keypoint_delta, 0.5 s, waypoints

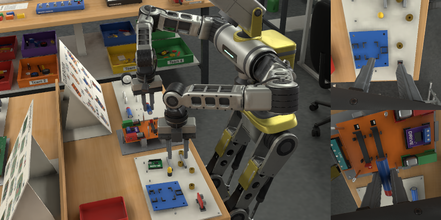R -106 841 1390, 0 100 1, -97 0 -24, 17. L 1 798 1031, 0 100 0, 100 0 -2, 38. Base. Camera 948, -2 53 85, 100 5 0

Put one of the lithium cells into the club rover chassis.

R515532460484500494517500502 L500500500 B500500500
